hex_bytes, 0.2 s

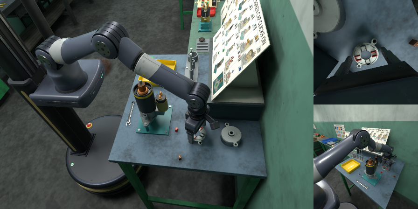R 57 778 486, -1 100 -1, -59 -1 -81, 90. Base. Camera 793, -11 76 64, 99 14 0

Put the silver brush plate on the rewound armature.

8047FE802800800800545800800800
